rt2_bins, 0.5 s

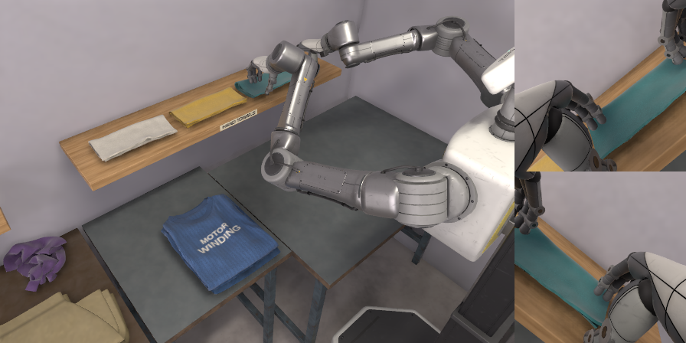R 798 -127 425, 23 3 -97, 97 10 24, 51, tips 13 18 134, 25 84 135, 7 85 135, -12 85 132. L 802 56 426, 23 -4 -97, -96 13 -23, 51, tips 13 -17 134, 25 -84 135, 6 -84 135, -11 -85 131. Base. Camera -128 865 1139, 57 -48 -67, -64 -77 0

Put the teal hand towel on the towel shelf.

0 97 122 140 127 123 128 109 127 124 128 128 132 128 128 132 128 128 132 128 89 132 136 127 123 128 105 127 132 128 128 123 128 128 123 128 128 123 128 128 128 128
